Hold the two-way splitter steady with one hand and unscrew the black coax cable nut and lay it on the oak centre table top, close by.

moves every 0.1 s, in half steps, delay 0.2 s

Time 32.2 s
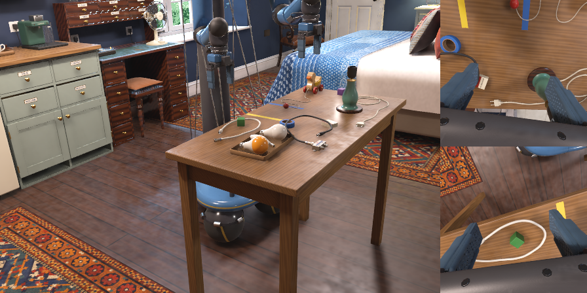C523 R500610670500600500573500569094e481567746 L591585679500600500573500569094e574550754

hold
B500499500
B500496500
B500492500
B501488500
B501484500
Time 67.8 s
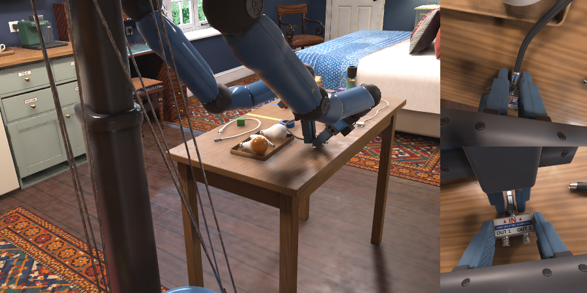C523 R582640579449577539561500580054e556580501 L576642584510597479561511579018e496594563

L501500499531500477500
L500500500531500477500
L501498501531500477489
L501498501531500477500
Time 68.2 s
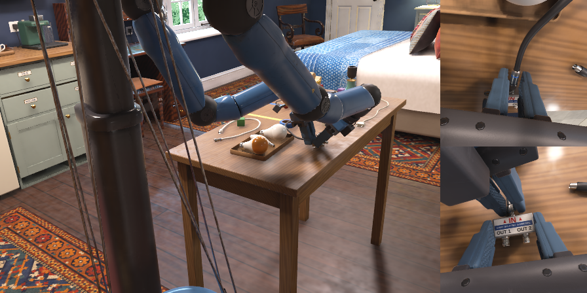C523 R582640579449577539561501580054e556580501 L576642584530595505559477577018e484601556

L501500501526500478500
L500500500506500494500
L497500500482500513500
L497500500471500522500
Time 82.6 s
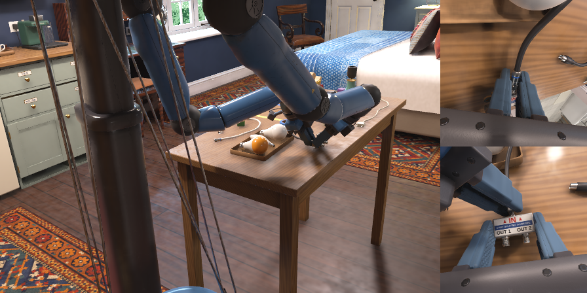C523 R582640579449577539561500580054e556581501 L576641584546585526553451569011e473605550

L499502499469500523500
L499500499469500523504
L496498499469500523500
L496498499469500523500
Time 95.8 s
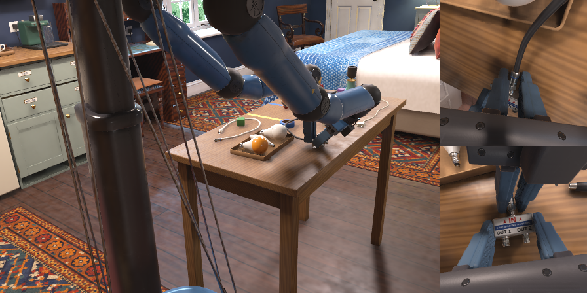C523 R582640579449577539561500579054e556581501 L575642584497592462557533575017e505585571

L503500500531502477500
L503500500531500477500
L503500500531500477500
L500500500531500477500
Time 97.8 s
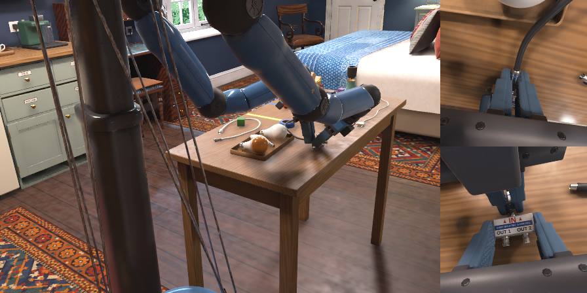C523 R582640579449576539561500579054e556581501 L576642584514598483561505579012e495595563

L497498500469500523500
L497498500469500523500
L497498500476500519514
L497498500489500509507
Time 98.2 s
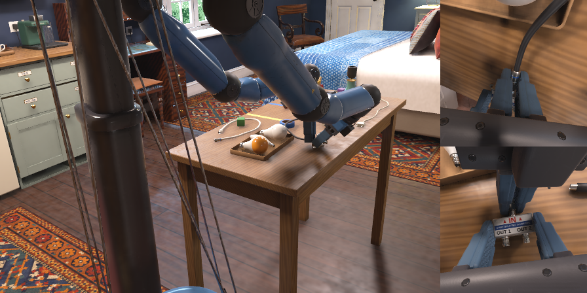C523 R582640579449576539561500579054e556581501 L575642584496592460557534574011e506584572

hold
hold
hold
hold
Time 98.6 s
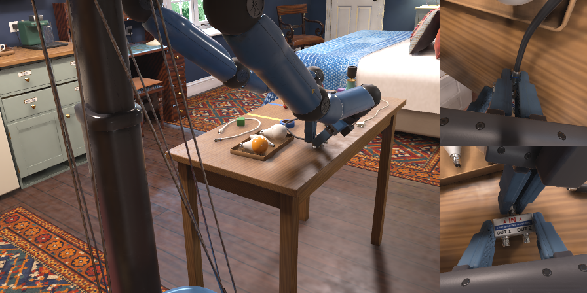C523 R582640579449576539561500580054e556581501 L575642583488586450554548570017e512577576

L503502500507500496500
L503502500520500485500
L500500500528500480500
L500498500531500477500
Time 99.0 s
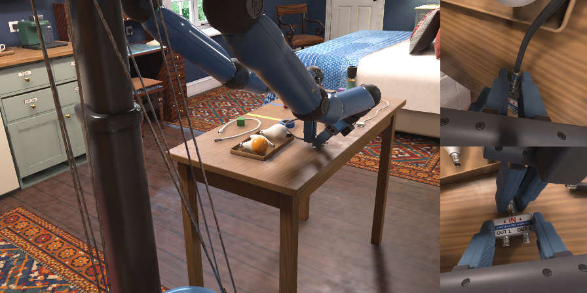C523 R582640579449577539561500579054e556581501 L575642584490587452554545571018e511578575

L503498500531500477500
L501500499531500477500
L503502500531500477500
L501502501531500477500
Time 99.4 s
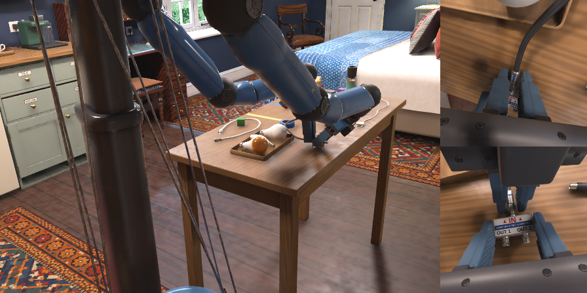C523 R582640579449577539561500579054e556581501 L575642584505596473560518578018e500591567

L501500501531500477500
L500498500531500477500
L503498500531500477500
L503500500531500477500
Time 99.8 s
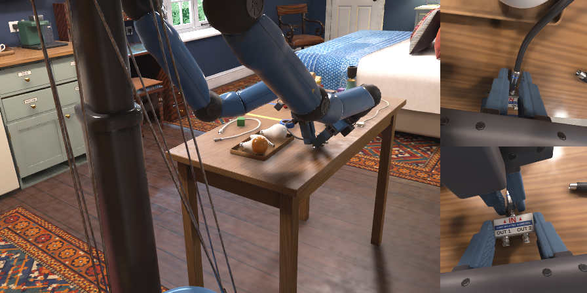C523 R582640579449577539561500579054e556581501 L576642584523597496560488579018e489599559

L501500501531500477489
L500500503531500477500
L500500500520500485500
L499500499493500504500
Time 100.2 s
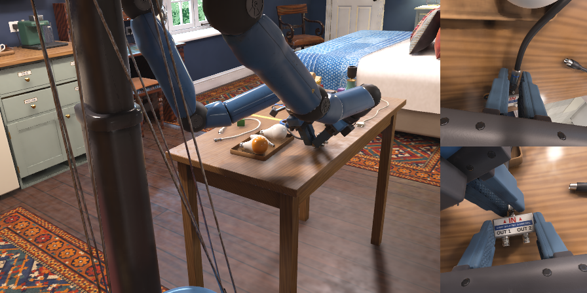C523 R582640579449577539561500579054e556581501 L576642584540590519556460573018e477604552

L499500499473500519500
L499502499469500523500
L499502499469500523500
L497500500469500523504
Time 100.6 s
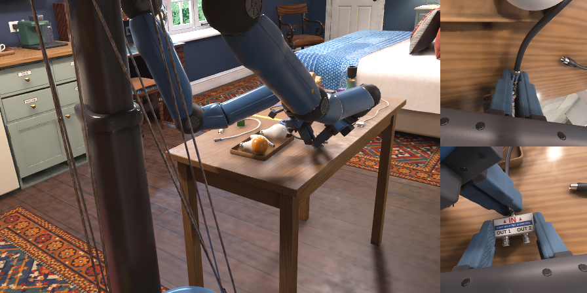C523 R582639579449577539561500579054e556581500 L576642584540590518556461573011e478604552

L496498499469500523500
L496498499469500523500
L499498499469500523500
L499500499469500523500
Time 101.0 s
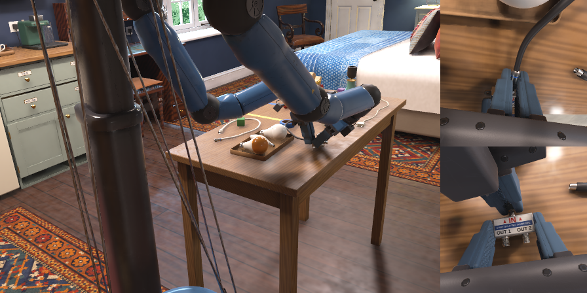C523 R582640579449577539561500579054e556581501 L576642584522597495561490579011e489599559

L497498500471500522500
L496498499471500522500
L496498499469500523500
L497498500469500523500
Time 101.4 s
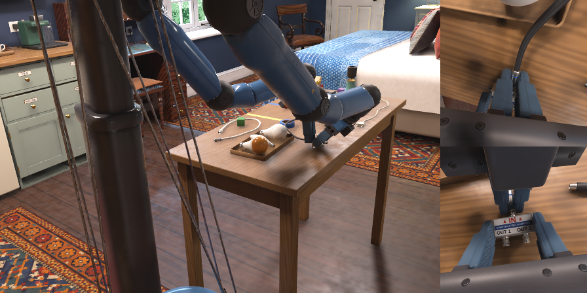C523 R582640579449576539561500579054e556581501 L576642584505596472560520578011e500590567

L497498500476500519500
hold
L497498500499500501500
L497500500
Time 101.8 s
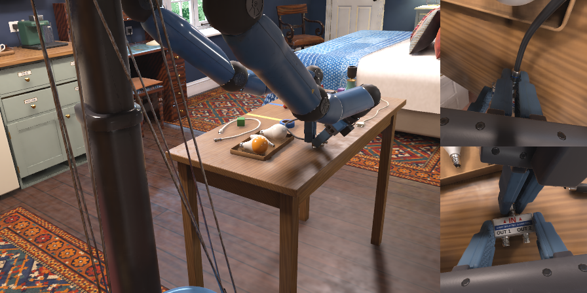C523 R582640579449576539561500579054e556581501 L575642583489587451554546570011e511578576

hold
L499500501
L499500501500500500514
L499500501500500500507
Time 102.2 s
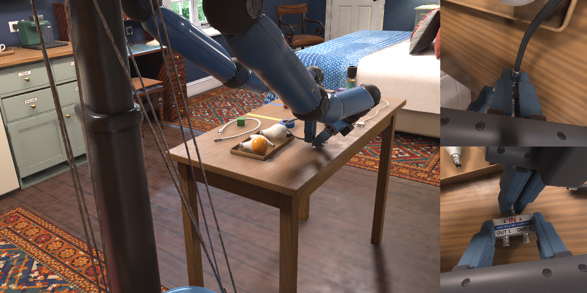C523 R582639579448576539561500580054e556581501 L575641583489586450554547570011e512577576

hold
hold
hold
hold
